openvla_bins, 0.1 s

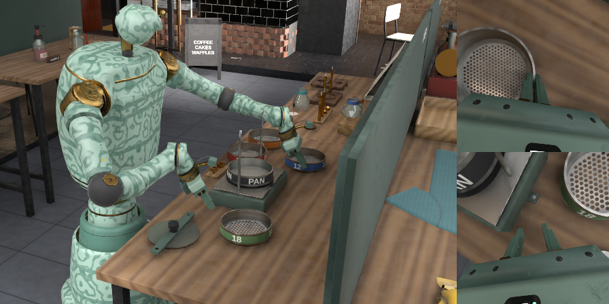R -62 163 1769, 46 74 49, 28 40 -87, 38. L 285 48 2060, 46 85 25, -23 38 -90, 5. Base. Camera 888, 2 -92 -39

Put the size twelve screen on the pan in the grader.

128 128 128 128 128 128 87 128 120 125 128 128 128 0 128 128 128
